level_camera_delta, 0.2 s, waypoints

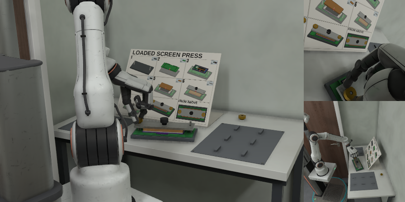R -62 453 1379, 6 100 2, 95 -6 29, 0, tips 4 51 177, 38 79 178, 10 63 98, -14 59 88, -30 58 79. Base. Camera 519, -1 27 96, 100 3 0

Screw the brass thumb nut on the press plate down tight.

R500499500t515506498i492493496m500500500r500500500l500500499 B500500500
